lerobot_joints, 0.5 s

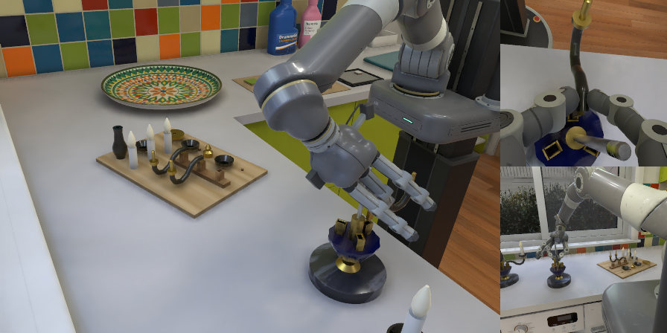R joints -32 54 -9 61 -15 128 -122, 503 357 177, -67 12 -73, -4 98 20, 5, tips 0 -16 175, 30 94 176, 0 12 178, -30 104 173. Torso joints 835. Camera 1015 836 609, -40 -76 -50, -90 44 5
{"j1.pos": -31.8, "j2.pos": 53.8, "j3.pos": -9.0, "j4.pos": 61.4, "j5.pos": -15.2, "j6.pos": 128.1, "j7.pos": -122.1, "grip.pos": 4, "thumb_x.pos": 0.0, "thumb_y.pos": -16.4, "thumb_z.pos": 175.1, "index_x.pos": 30.3, "index_y.pos": 93.9, "index_z.pos": 176.4, "middle_x.pos": 0.0, "middle_y.pos": 12.4, "middle_z.pos": 177.5, "ring_x.pos": -30.3, "ring_y.pos": 103.7, "ring_z.pos": 173.0, "t1.pos": 835.1}

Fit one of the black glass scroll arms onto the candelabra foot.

{"j1.pos": -31.5, "j2.pos": 54.7, "j3.pos": -8.8, "j4.pos": 61.7, "j5.pos": -14.1, "j6.pos": 126.4, "j7.pos": -122.0, "grip.pos": 0, "thumb_x.pos": 0.0, "thumb_y.pos": 5.2, "thumb_z.pos": 164.3, "index_x.pos": 30.3, "index_y.pos": 93.5, "index_z.pos": 176.3, "middle_x.pos": 0.0, "middle_y.pos": -21.5, "middle_z.pos": 157.6, "ring_x.pos": -30.3, "ring_y.pos": 108.0, "ring_z.pos": 170.1, "t1.pos": 835.1}
